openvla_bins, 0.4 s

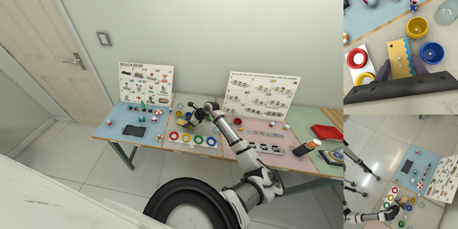R 98 56 779, -50 41 76, 41 -66 62, 55. Base. Head 19 47. Camera 1424, 0 -68 -73

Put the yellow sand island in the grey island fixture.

128 115 111 128 130 130 105 128 128 128 128 128
